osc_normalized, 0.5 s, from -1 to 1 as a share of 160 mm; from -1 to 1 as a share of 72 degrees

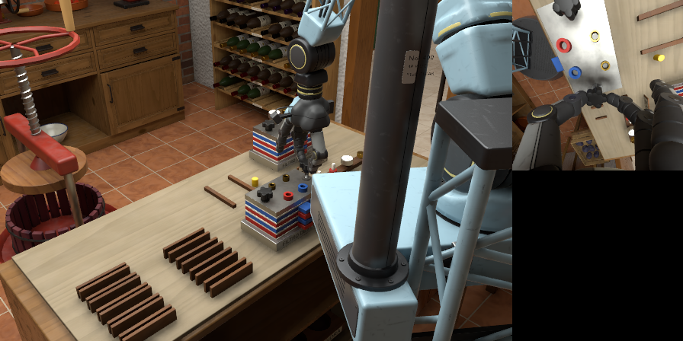R 571 156 177, -1 -1 -100, 96 30 -1, 30, tips 0 -28 175, 30 98 176, 0 25 177, -30 98 175. Base. Camera -529 393 810, 86 -8 -51, -10 -99 -1

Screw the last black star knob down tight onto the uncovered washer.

[0.006, -0.002, -0.094, 0.003, 0.001, -0.002, 0.80, 0.000, 0.000, 0.000, 0.000, 0.000, 0.000, 0.000, 0.000, 0.000, 0.000, 0.000, 0.000, 0.000, 0.000, 0.000]
